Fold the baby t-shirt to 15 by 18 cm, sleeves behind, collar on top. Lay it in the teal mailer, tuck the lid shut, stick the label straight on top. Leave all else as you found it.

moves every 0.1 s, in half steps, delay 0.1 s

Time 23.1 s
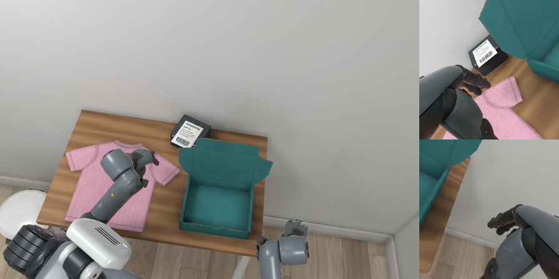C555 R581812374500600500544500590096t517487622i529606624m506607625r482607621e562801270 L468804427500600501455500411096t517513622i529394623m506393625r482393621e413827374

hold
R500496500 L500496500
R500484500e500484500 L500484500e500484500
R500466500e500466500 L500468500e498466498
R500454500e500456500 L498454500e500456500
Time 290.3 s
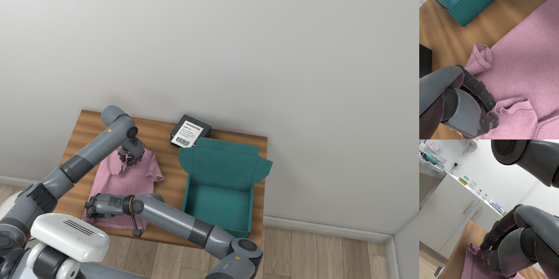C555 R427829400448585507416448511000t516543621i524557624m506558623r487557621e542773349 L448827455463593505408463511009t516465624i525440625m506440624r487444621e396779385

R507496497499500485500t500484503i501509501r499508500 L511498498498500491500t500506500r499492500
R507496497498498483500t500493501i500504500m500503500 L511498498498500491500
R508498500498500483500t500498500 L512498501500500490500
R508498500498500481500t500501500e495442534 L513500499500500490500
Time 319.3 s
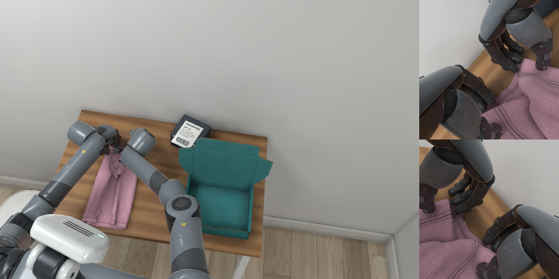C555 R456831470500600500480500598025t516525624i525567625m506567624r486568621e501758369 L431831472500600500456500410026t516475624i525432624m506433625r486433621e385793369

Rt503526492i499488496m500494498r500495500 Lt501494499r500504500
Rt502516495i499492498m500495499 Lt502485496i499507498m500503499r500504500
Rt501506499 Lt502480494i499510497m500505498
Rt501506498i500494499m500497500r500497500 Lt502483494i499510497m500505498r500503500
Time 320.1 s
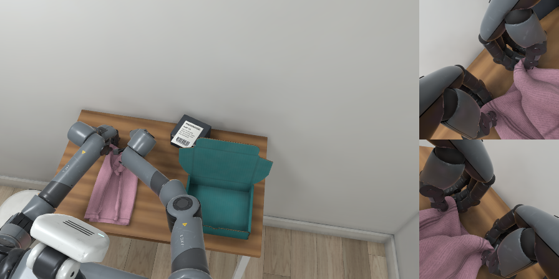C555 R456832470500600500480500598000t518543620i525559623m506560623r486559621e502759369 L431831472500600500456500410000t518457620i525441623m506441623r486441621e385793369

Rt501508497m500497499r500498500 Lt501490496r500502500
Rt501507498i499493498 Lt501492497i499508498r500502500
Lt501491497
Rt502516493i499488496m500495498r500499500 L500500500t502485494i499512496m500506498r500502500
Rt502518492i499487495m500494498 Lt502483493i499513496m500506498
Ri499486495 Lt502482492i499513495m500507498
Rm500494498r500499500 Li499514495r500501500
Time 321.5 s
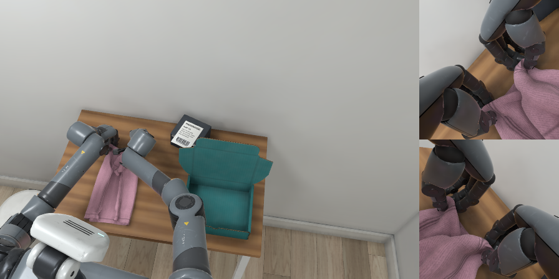C555 R456831469501600501480499598000t517544621i525559624m506558624r487554621e506757369 L431830471500600501456501410000t517457621i525441624m506442624r487446621e384794367

R500478490506500499500 L499478487506500499500
R501478488504500501500i499483494r500499500 L498478489504500499500
R500480490504500501500 L500482492504500501500
R500484492504500499500t503520490 L500484492504500501500
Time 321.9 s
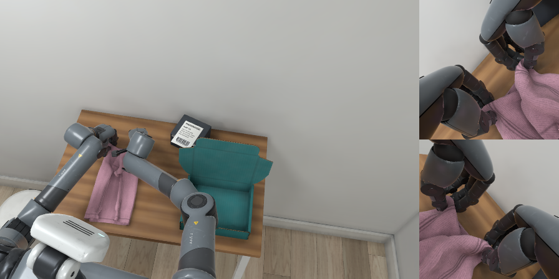C555 R456826467501600505480495598000t517544621i525559625m506558624r487553621e512756369 L430825469501600505456505410000t517457621i525441624m506442624r487447621e382795365

Rt503521490i499483493m500492496 L499490494
R500496498
hold
R500500500r500499500
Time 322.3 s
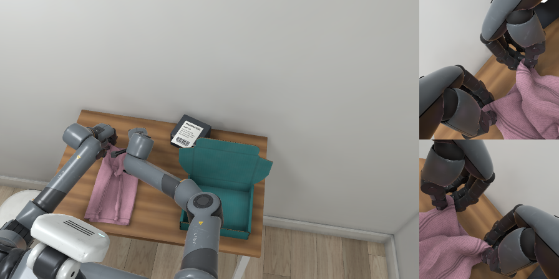C555 R456824466501600507480494598000t516544621i525558625m506558624r487553621e515755369 L430823468501600507456506410000t517457621i525441624m506442624r487447621e381796364

hold
hold
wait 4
R499494496502500500500 L501494496502500498500
R499486494504500501500 L500486492504500499500
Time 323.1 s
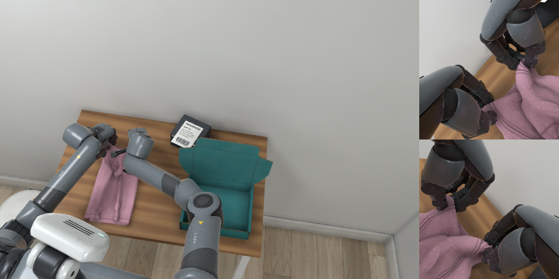C555 R456824466501600507480494598000t516544621i525558625m506558624r487552621e515755369 L430823468501600507456506410000t517457621i525441624m506442624r487447621e381796364

R502482492504500499500 L500482490
R501482488504500499500 L500482490504500501500
R499480487504500501500 L498482489506500499500
R501480488504500499500 L499480487506500499500
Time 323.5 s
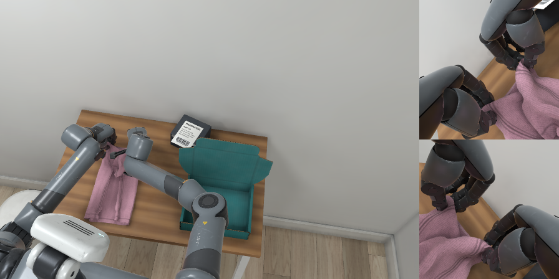C555 R456821464501600510479491597000t516544621i525558625m506558624r487552621e519754369 L430820466501600509456509411000t517457621i525441624m506442624r487447621e380796363

R499480485506500499500e521488498 L499478485504500499500
R499480484506500499500 L498478483506500499500
R498480481506500499500 L498480483506500499500
R498480479506500499500 L498480481506500499500
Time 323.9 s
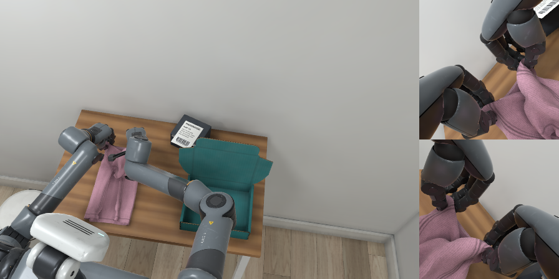C555 R456816460502599515480486597000t516544621i525558625m506558624r487552621e525752368 L430815463502599515456514411000t517456621i525441624m506442624r487447621e378798358

R499478477506500499500 L496480479506500499500
R499480477506500499500 L497480477508500500500
R497482475508500500500 L497480475508500500500
R498482473509500498500 L498482473508500500500
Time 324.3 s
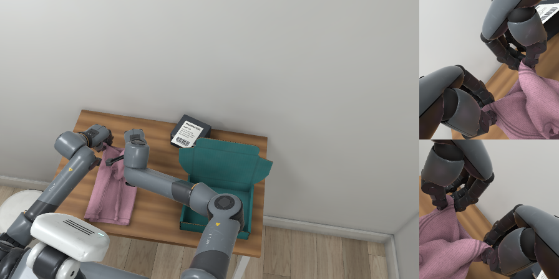C555 R455812456502598519479481596000t516544621i525558625m506558624r487552621e529752367 L429811459502598520456519412000t517456621i525441624m506442624r487447621e376799355

R498480471509500498500 L498482471509500498500
R497480469508500500500 L499482469509500498500
R497482467508500500500e520498492 L497482467508500500500
R496484462509500498500e518496494 L496482462508500500500t503481491
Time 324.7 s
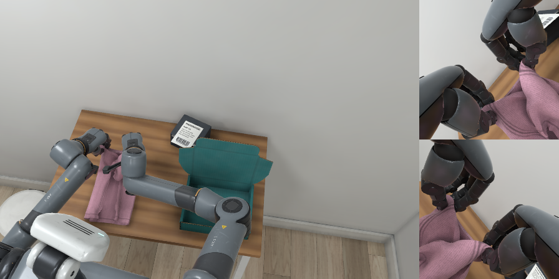C555 R455808450503596526479475595000t516544621i525558625m506558624r487552621e533752364 L429807453503596526456525414000t517456621i525441624m506442624r487447621e374801348

R496486460511500498500e518500492 L496484460509500498500
R494488460511500498500 L496488460511500498500
R496492462509500498500 L496492460510500500500
R496496462511500498500 L496496462510500500500
